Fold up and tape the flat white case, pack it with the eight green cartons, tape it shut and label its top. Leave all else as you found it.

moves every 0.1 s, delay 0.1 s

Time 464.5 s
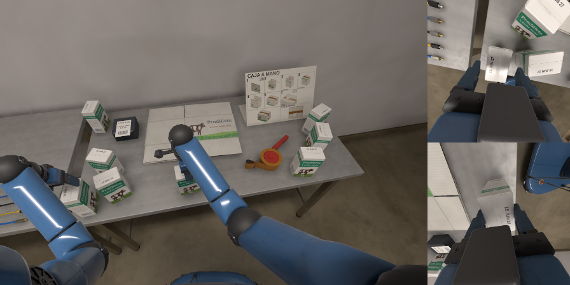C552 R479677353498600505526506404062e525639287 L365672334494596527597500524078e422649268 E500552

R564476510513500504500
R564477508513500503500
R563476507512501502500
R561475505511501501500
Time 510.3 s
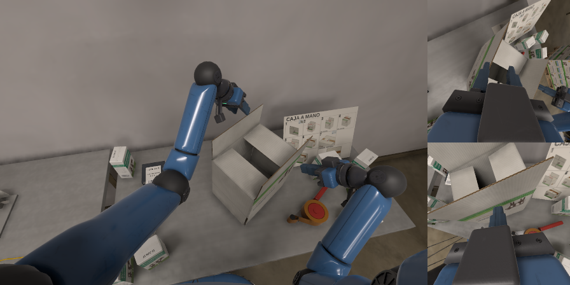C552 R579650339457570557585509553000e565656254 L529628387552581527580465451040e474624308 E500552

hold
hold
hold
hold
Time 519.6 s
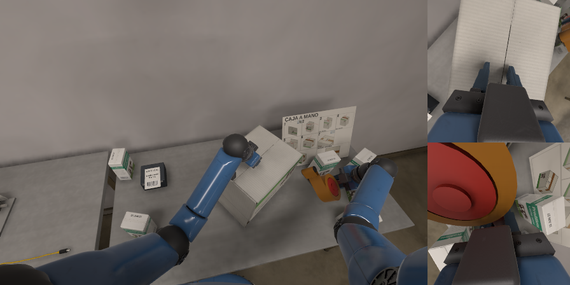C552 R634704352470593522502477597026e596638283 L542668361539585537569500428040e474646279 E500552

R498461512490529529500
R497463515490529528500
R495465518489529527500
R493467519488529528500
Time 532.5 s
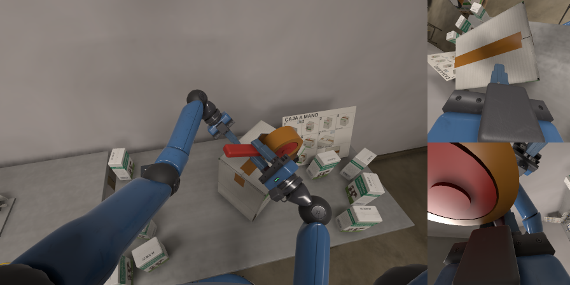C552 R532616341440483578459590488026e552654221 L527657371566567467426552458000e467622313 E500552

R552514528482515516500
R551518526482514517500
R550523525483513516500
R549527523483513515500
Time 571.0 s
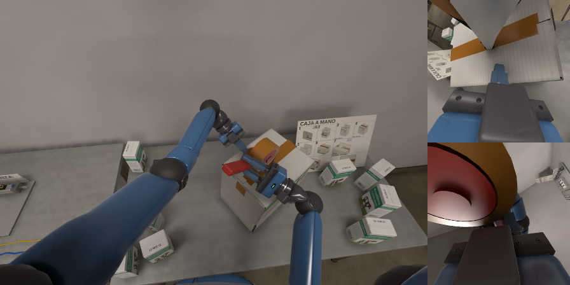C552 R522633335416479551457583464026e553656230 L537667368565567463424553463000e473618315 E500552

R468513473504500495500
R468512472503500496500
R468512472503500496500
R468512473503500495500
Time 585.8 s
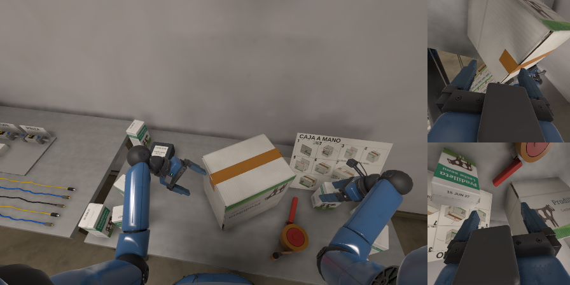C552 R616691337460588528424485437094e581650267 L486673338574567496559439552094e447655263 E500552

R456503520513471507500 L477521532474472501500
R452503521514469508500 L488526535471471502500
R453503520514470508500 L503529534470473503500
R456505516512473508500 L518531527472478504500
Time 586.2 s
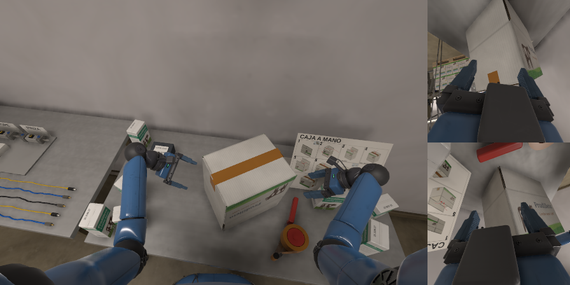C552 R598692345441578522458494409094e581649271 L480683351574567499530469590094e446653271 E500552

R460508512509477507500 L528531519477484503500
R466512507504484505500 L531529510485490502500
R471516503500491503500 L530525502493495502500
R478515502499495501500 L523520498
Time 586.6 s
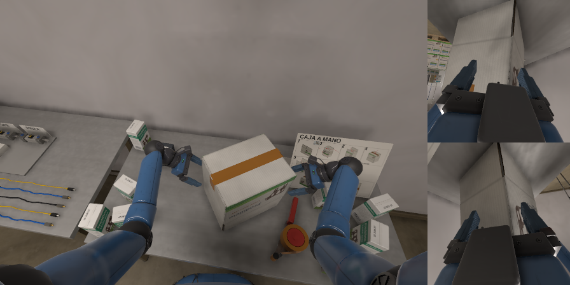C552 R581697349429570509487501401094e579647277 L491696358572569493511499599094e448648282 E500552

R485512501 L516514498500500500500
R491508500 L510509498500500500500
R494506500 L506505499
L505504499
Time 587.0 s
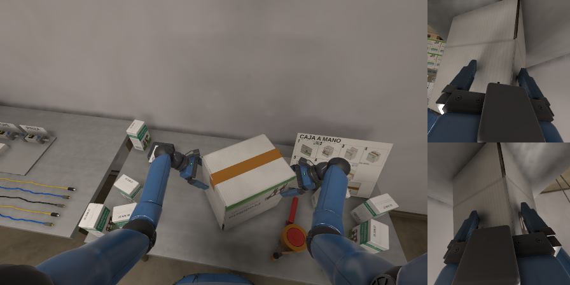C552 R576701351429570507490500401094e577647279 L497701359572570493510500600094e451648284 E500552

R495503500
hold
R495503500500499501500
hold
hold
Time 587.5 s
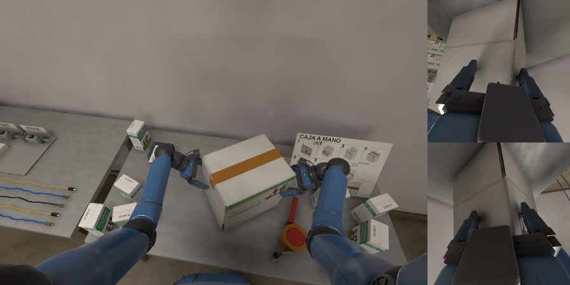C552 R576702351429570508489500401094e577647279 L497702359572570493510500600094e451648284 E500552

R494496501 L504496499
R491488503 L501488500
R482478508500498501500 L492477504500499499500
R473471511501497502500 L483471506501498498500
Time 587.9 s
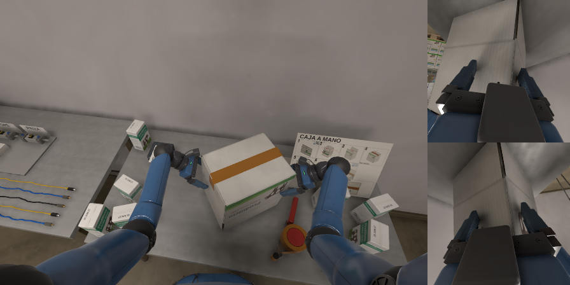C552 R575699351429570508490500401094e576648278 L496699359571570493510500600094e450648283 E500552

R463467516504497504500 L474467509504498495500
R457467519509496506500 L468467511509498492500
R455468521518494508500 L466468512517498490500
R455469521525493510500 L467468512524499488500
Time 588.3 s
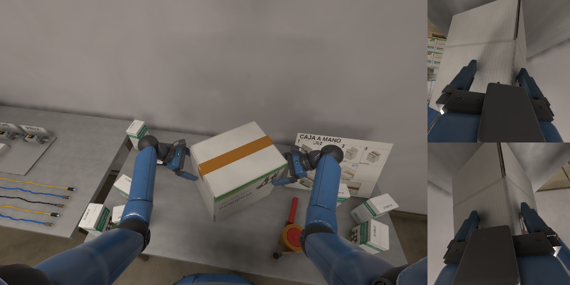C552 R562686358426567510493507400094e573648280 L483686363575566500506493600094e445648283 E500552

R457468520529492511500 L469467512528501487500
R460468517531491511500 L473468511531502488500
R468470513531491511500 L481470508532504489500
R477473508531490510500 L490472506531505489500
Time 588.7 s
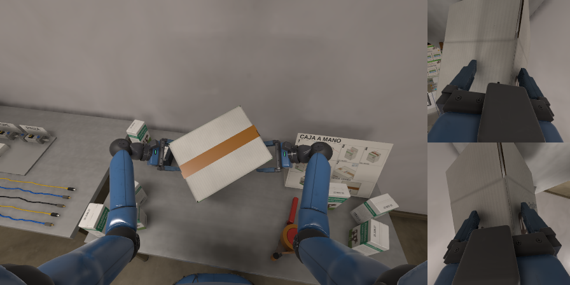C552 R546673368416548526499546411094e568650277 L468673368585548522503454589094e439650278 E500552

R485480504532490509500 L498479503531507490500
R491487501532491508500 L503486501531508492500
R494494499531492505500 L506492501531507494500
R495497499531493503500 L506496500531506495500
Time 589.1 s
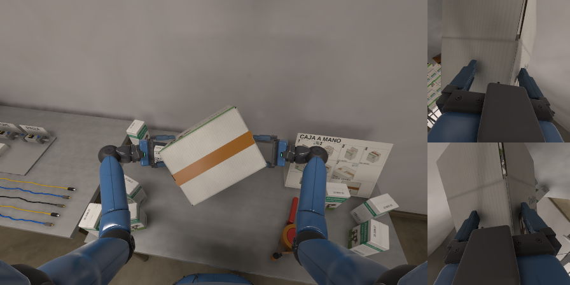C552 R541664370408522532500582442094e568650276 L464664370593523530502419558094e437650277 E500552

R495499499531493502500 L506498500532505496500
R495500500531494501500 L505499500532505497500
R494500500531495501500 L505499500531505498500
R494500499531495500500 L505498500531504499500
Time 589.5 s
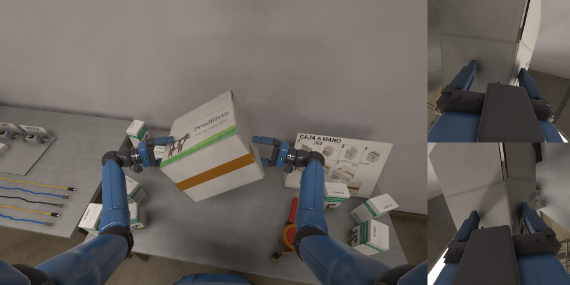C552 R540663370404504529500599486094e569649279 L464664370596505528501401514094e435648280 E500552

R495500499531495499500 L506498499531504499500
R495500499531495499500 L506499499531505500500
R495499500531495498500 L506498499531506500500
R495499500531495497500 L506498499532506501500
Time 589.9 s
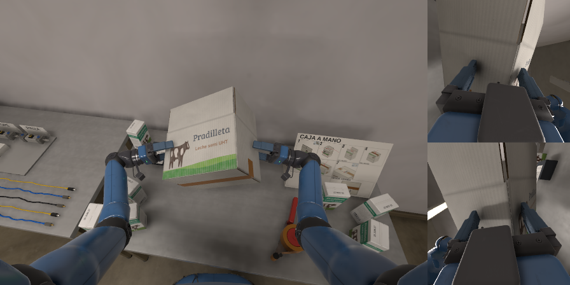C552 R540663370403493521500594533094e571645285 L464664370598494521502405468094e433645285 E500552

R495500500530495496500 L506498499532506503500
R495500500530495495500 L506498499531507504500
R495500500531494493500 L506498499531507506500
R495500500531494491500 L506499498532507508500
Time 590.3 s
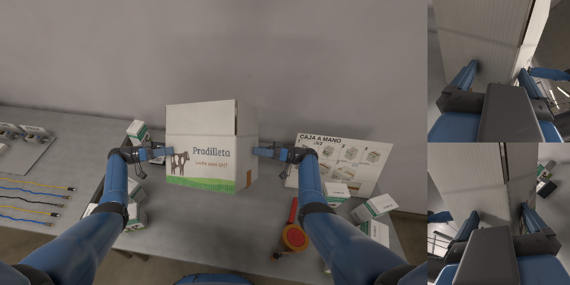C552 R540663370401491510501569572094e574640294 L465664370599492510501430429094e431639294 E500552

R495502500530494487500 L505501498532508511500
R496506499530494484500 L504504497530507515500
R498514496528492482500 L504514487527504519500
R498524493524491479500 L504524477523501521500
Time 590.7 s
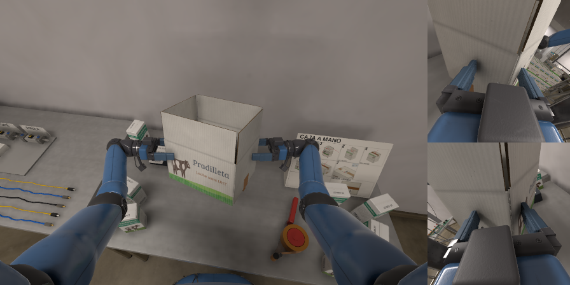C552 R539665370400507499501529596094e574636298 L465665370600508500502470405094e430637297 E500552

R498531489518489479500 L505531466516497521500
R497534485512488481500 L507534457508494520500
R497537483509487481500 L508537450504492520500
R495544480507485479500 L509543442500489521500
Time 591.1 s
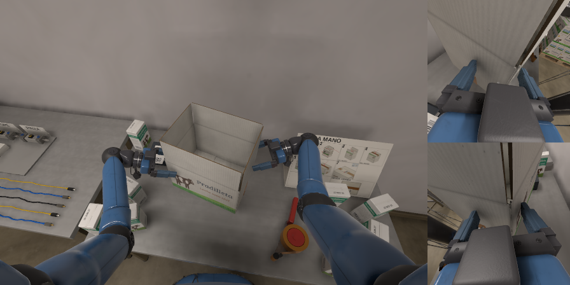C552 R541677366408537489489503599094e573637298 L464678358592538511514496401094e437650276 E500552

R494550478506484477500 L511549435496487521500
R493553479506486480500 L511552439495488518500
R493552482505489486500 L511551451495491514500
R494543489503494492500 L509542469497496508500
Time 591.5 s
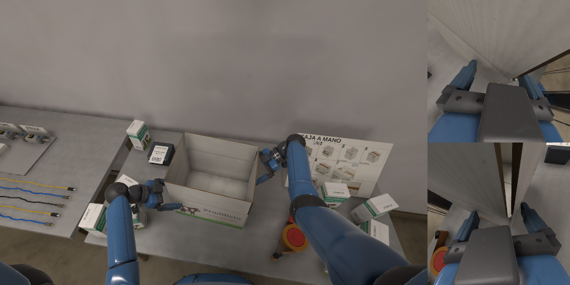C552 R540698358428565474466500594094e567639297 L466698333571565527535500407094e450657241 E500552

R494531495501498497500 L506529487499500502500
R495518499 L505516496499502500500
R496507500500501500500
hold
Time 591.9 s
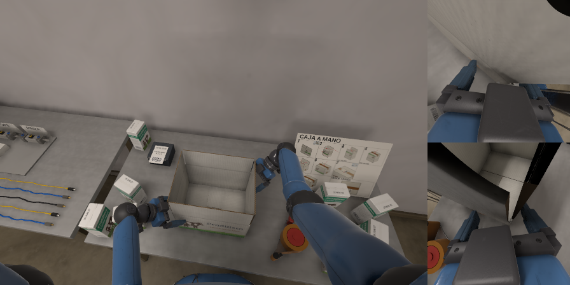C552 R540711355435570471459500591094e566637300 L467711325564571530542500409094e452656232 E500552

hold
R498502500 L502502498
R502501502 L499501496
R510498505500502500500 L492497493
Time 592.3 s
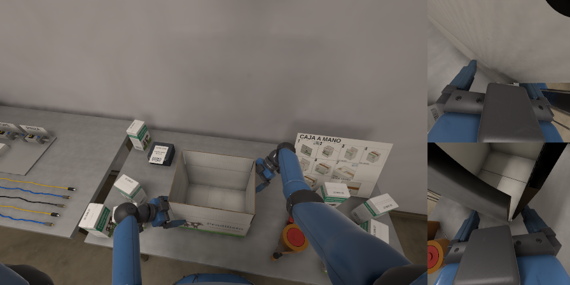C552 R540711355435571471459500591094e566636301 L467711325564571530542500409094e452656232 E500552

R518492508499502499500 L482492492500502501500
R527485509496506498500 L468484492499503506500
R533480509493511497500 L455478493497505512497
R535483506488518494500 L445477497495506520500
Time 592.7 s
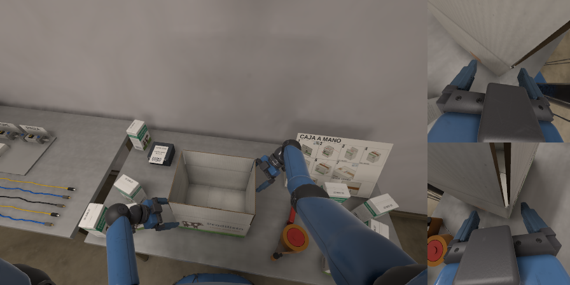C552 R547708358435571472463503593094e570633303 L459708321562573527539501408094e454656232 E500552

R534489503484525492500 L437480501494507528500
R532493501481530491500 L431482503492506533500
R531495498479532491500 L430483502490505535500
R531495498478534491500 L439485500489505530500
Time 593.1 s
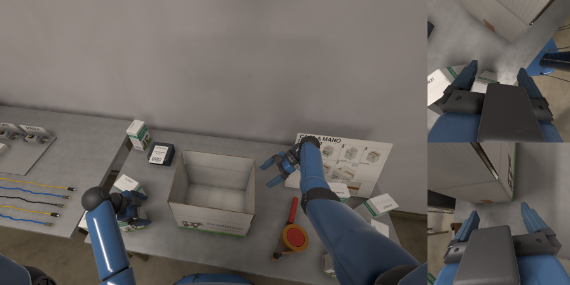C552 R562703360434572480499527596094e576634300 L432699321533593515529506404091e450657242 E500552

R531494497479534491500 L455488499490503523500
R531494496479534490500 L475493499494501513500
R531494496479534490500 L491497499497501505500
R531494496479534491500
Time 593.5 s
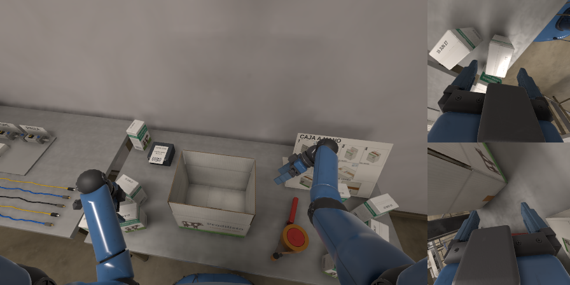C552 R576700358437577489550551570094e580638294 L413694321501600502523502403091e446657250 E500552

R532493495480535491500
R532493494481535490500
R532493494481535490500
R532493494482535490500
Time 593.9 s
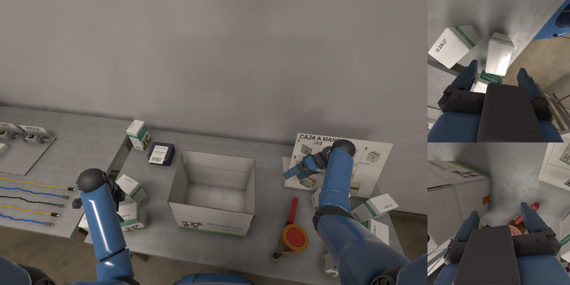C552 R590697356445583497582555517094e583640289 L412694321500600501522501403091e445657251 E500552

R532494493483536490500
R533495492484536490500
R534495491484536489500
R535496491486537489500
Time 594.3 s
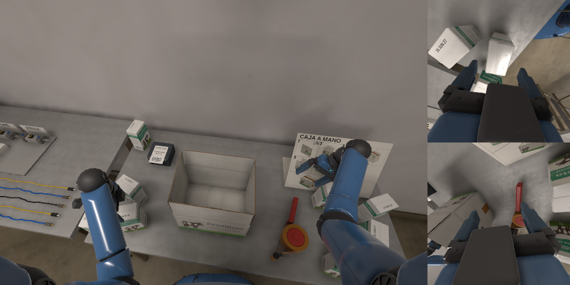C552 R604695353457590501582539458094e585641286 L412694321499600501522501403091e445657251 E500552

R535498492488537488500
R536499491489537488500
R537499491490538487500
R537501491492538486500
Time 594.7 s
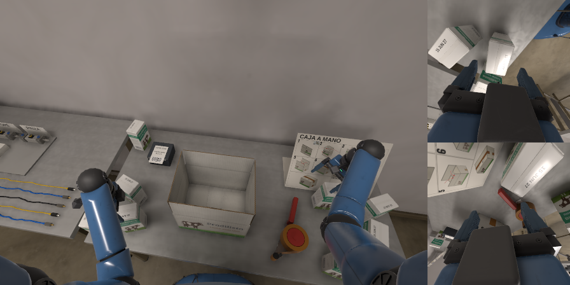C552 R620694350475597502549515414094e587641284 L412694321499600501522501403091e445657251 E500552

R537502491494536485500
R530502493496530488500
R521501495498521491500
R511500497499511495500
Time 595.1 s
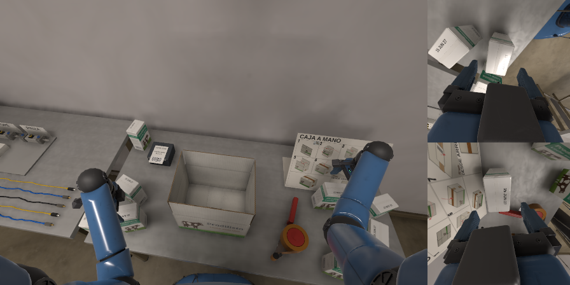C552 R635694346495600500500500400094e588641283 L412694321499600501522501403091e445657251 E500552

R503500499500503498500
hold
hold
hold
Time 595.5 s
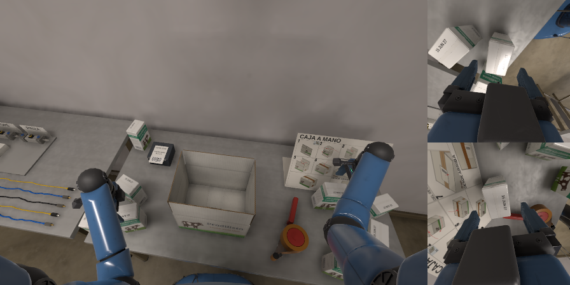C552 R638694345500600500490500401094e588641283 L412694321499600501522501403091e445657250 E500552

L500507500
L500517500
L500526500
L500531500500501500500
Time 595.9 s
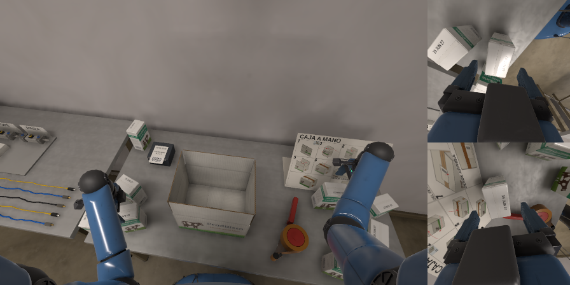C552 R638694345500600500490500400094e588641283 L412698321499600501522501403091e446657250 E500552

R500499500 L500528500499501500500
L500521500
L499510500
hold
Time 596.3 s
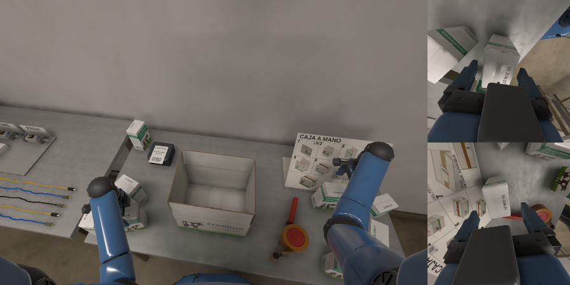C552 R638694345500600500490500400094e588641283 L412710321500600499521500402091e446657249 E500552

hold
L500500500500500500460
L500500500500500500460
L500499500500500500460
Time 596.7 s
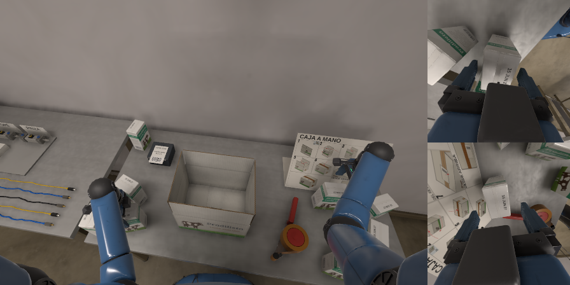C552 R638694345500600500490500400094e588641283 L412711321500600500521500402090e446657249 E500552

L500499500500500500460
L500500500500500500460
L500500499500500500490
L500500499500500500490
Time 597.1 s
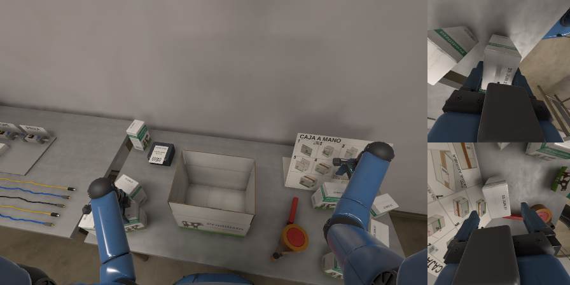C552 R638694345500600500490500400094e588641283 L412710321500600500521500402063e446657249 E500552

L501501499500500500490
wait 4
R500500500500500500496 L501490500
L503480501500499499500
L512469508502497499500
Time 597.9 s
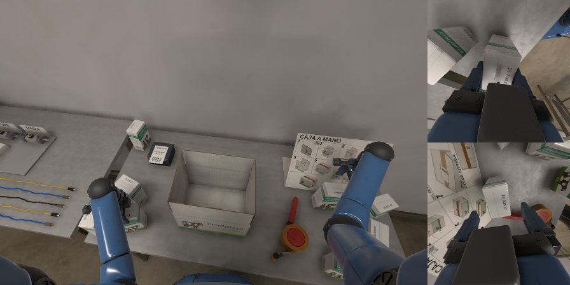C552 R638694345500600500490500400094e588641283 L413710320500600499521499402063e447657249 E500552

L525464514502494499500
L539469525502489499500
L547477535504485499500
L545479545506482500500
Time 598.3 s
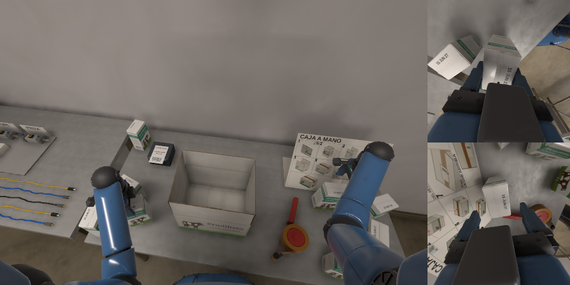C552 R638694345500600500490500400090e589641283 L423698327501600501531500405063e446656252 E500552

L538476552507481501500
L531471557510483502500
L525469559511486503500
L522466560511489504500
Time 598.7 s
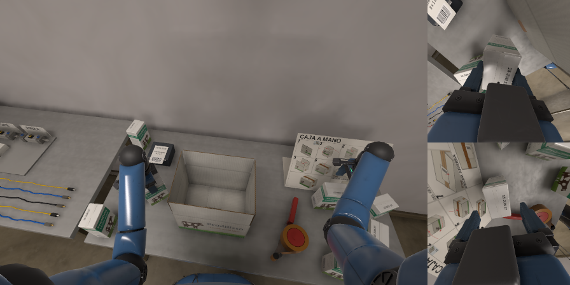C552 R638694345500600500490500400090e588641283 L439689348498599511555510417063e447654265 E500552

L522464558509492506500
L525463555506493507500
L530462551504492506500
L537461544502488502500
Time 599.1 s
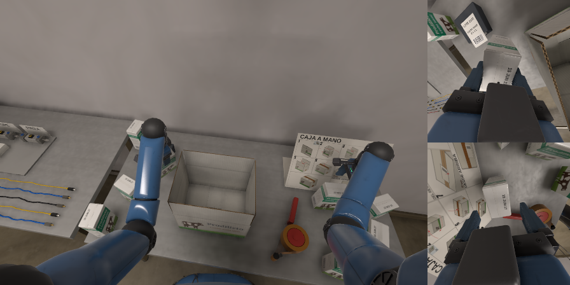C552 R638694345500600500490500400090e588641283 L450677373487597520564524427063e452646286 E500552

L542461537502483498500
L547462528502477493500
L550464519502472487500
L551466510502469483500
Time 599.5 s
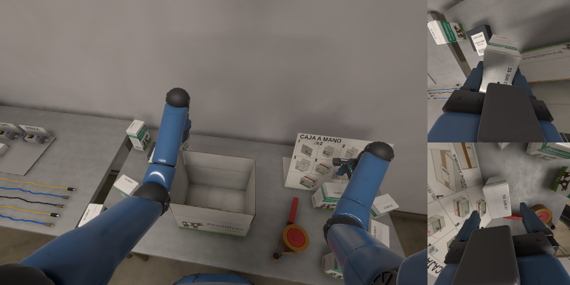C552 R638695345500600500490500400090e588641282 L467662389485597517582522447063e461631305 E500552

L550467503502468481500
L549468497502468478500
L549468491502468477500
L548467483501471476500
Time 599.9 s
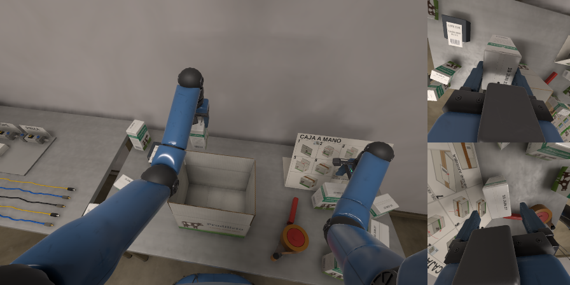C552 R638695345500600500490500400090e588641282 L489650392506599515600495492063e467623312 E500552

L547465474502474475500
L544466464503479477500
L539469454503484479500
L529475445504491482500
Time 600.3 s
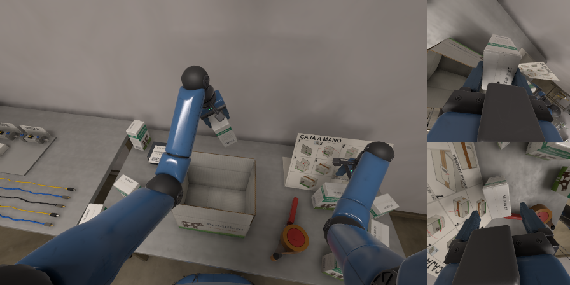C552 R638695345500600500490500400090e588641282 L510637382533591524587461530063e470629305 E500552

L518482439507497486500
L504493436509503492500
L493503437510509496500
L481514442511515501500
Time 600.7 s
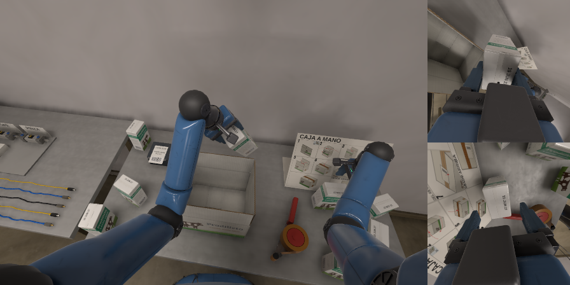C552 R638695345500600500490500400090e588641283 L518630358547581534576443531063e468642289 E500552

L472523448512520505500
L466531458511523507500
L464535467510525508500
L470529478509522506500
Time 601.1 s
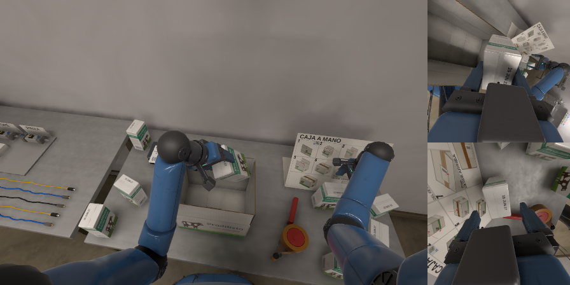C552 R638694345500600500490500400090e588641283 L508641336551580531584446501063e458653268 E500552

L479520487507516503500
L489509493505509501500
hold
hold
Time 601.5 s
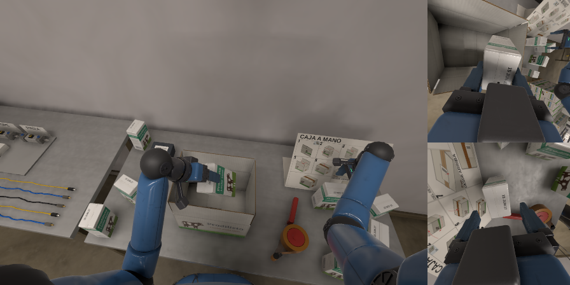C552 R638694345500600500490500400090e588641283 L499652330552582526585454475063e452656256 E500552

hold
hold
L498496499501500497500
R499498498
